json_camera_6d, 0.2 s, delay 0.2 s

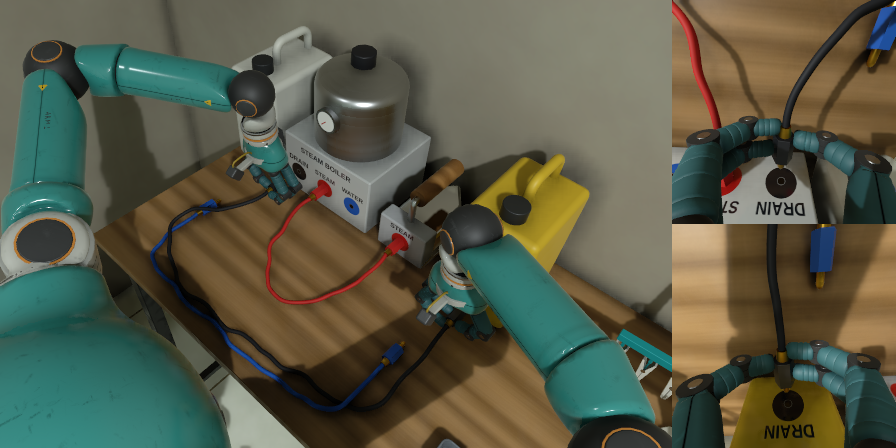R 179 153 838, 6 60 79, -72 -52 45, 11, tips 0 -17 129, 12 9 131, -12 15 130. L -118 -61 1021, 5 60 80, -74 -51 43, 12, tips 0 16 129, 12 -9 130, -12 -15 129. Base. Camera 762, 3 -67 -74
{"right": {"position": [0.179, 0.153, 0.838], "rotation": [-0.687, 0.603, -0.406, -0.724, -0.520, 0.453], "gripper": 0.011, "thumb": [0.000, -0.017, 0.129], "index": [0.012, 0.009, 0.131], "middle": [-0.012, 0.015, 0.130]}, "left": {"position": [-0.118, -0.061, 1.021], "rotation": [-0.669, 0.616, -0.416, -0.742, -0.514, 0.431], "gripper": 0.012, "thumb": [0.000, 0.016, 0.129], "index": [0.012, -0.009, 0.130], "middle": [-0.012, -0.015, 0.129]}, "base": [0.000, 0.000, 0.000]}

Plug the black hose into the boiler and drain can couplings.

{"right": {"position": [0.179, 0.153, 0.840], "rotation": [-0.686, 0.604, -0.405, -0.725, -0.519, 0.453], "gripper": 0.000, "thumb": [0.000, 0.004, 0.114], "index": [0.012, -0.010, 0.119], "middle": [-0.012, -0.003, 0.120]}, "left": {"position": [-0.115, -0.062, 1.025], "rotation": [-0.669, 0.616, -0.416, -0.742, -0.512, 0.433], "gripper": 0.000, "thumb": [0.000, -0.004, 0.115], "index": [0.012, 0.008, 0.119], "middle": [-0.012, 0.001, 0.121]}, "base": [0.000, 0.000, 0.000]}
